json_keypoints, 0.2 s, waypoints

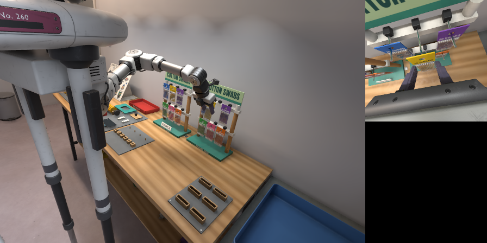R 678 -322 1050, 52 -17 -84, -31 -95 0, 47. Base. Camera -168 -572 1404, 81 37 -45, 46 -88 10
{"arm": {"points": [615.3, -301.3, 1150.6, 688.4, -290.3, 1050.4, 667.5, -353.6, 1050.3]}, "base": [0.0, 0.0, 0.000]}

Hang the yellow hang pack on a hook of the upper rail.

{"arm": {"points": [627.9, -305.1, 1153.4, 698.0, -294.5, 1051.3, 677.0, -356.1, 1051.2]}, "base": [-0.1, -0.1, 0.000]}
